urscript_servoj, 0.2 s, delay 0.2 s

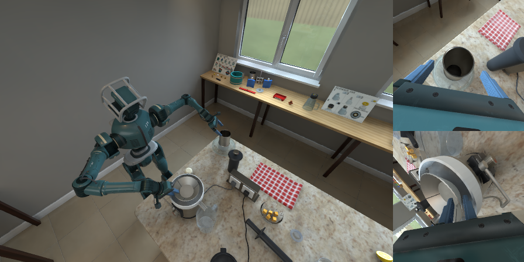R joints 106 40 -107 91 -65 49 -106, 559 -91 232, 26 54 -80, -43 -67 -60, 22. L joints 118 100 -113 119 -126 71 -124, 427 533 219, 57 36 -74, 54 -84 0, 110. Torso joints 498. Base. Camera 973 -314 1161, -51 52 -69, 73 68 -3
servoj([1.8501, 0.7009, -1.8628, 1.5854, -1.1305, 0.8470, -1.8521]) # right
rq_move(204) # right
servoj([2.0560, 1.7506, -1.9665, 2.0744, -2.2047, 1.2313, -2.1662]) # left
rq_move(0) # left
set_torso([0.498])
set_base([0.000, 0.000, 0.0000])

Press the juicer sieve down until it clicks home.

servoj([1.8489, 0.6816, -1.8866, 1.5731, -1.1221, 0.8220, -1.8568]) # right
servoj([2.0564, 1.7498, -1.9661, 2.0742, -2.2042, 1.2318, -2.1664]) # left
set_base([0.000, 0.000, -0.0001])
